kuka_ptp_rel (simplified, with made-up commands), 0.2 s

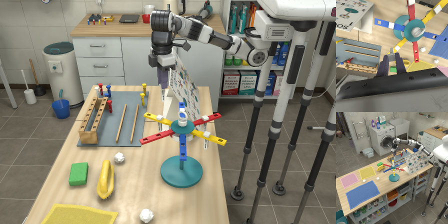R joints -10 113 -79 62 -74 110 -129, 664 407 1226, 1 0 -100, -43 90 0, 19. Torso joints 684. Base. Camera 624 1337 1741, 2 -82 -57, -100 -2 -1

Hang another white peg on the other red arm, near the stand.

PTP_REL {A1 -0.21, A2 -0.01, A3 -0.10, A4 -0.19, A5 -0.06, A6 0.02, A7 -0.02}
GRIP(0.0)
SET_base({forward 10.4, left 17.2, turn_left 0.94})
